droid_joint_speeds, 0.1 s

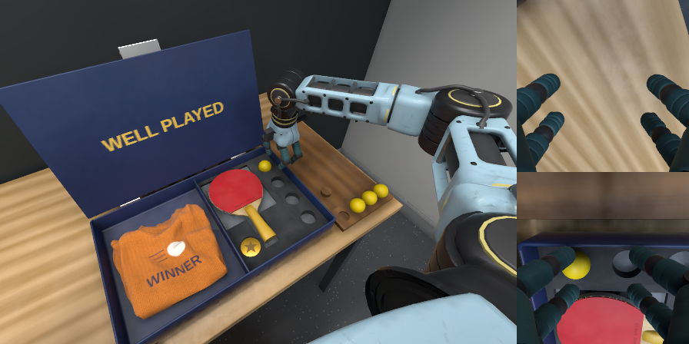R joints 77 62 -86 91 -101 80 29, 515 -358 897, 8 -5 -100, -100 -1 -8, 42, tips 19 -30 131, 19 29 131, -19 30 131, -19 -29 131. L joints 84 75 -80 123 91 -94 18, 395 286 991, 0 0 -100, -87 50 0, 69, tips 19 43 131, 19 -42 131, -19 -43 131, -19 43 131. Torso joints 705. Base. Head -32 49. Camera 120 -41 1403, 56 -35 -75, -52 -85 0

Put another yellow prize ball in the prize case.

[-0.08, 0.45, 0.03, 0.37, 0.12, -0.01, -0.09, 0.62, 0.000, 0.000, 0.000, 0.000, 0.000, 0.000, 0.000, 0.000, 0.000, 0.000, 0.000, 0.000, 0.00, 0.00, 0.00, 0.00, 0.00, 0.00, 0.00, 0.38, 0.000, 0.000, 0.000, 0.000, 0.000, 0.000, 0.000, 0.000, 0.000, 0.000, 0.000, 0.000, 0.000, 0.000, 0.000, 0.00, 0.00, 0.00]
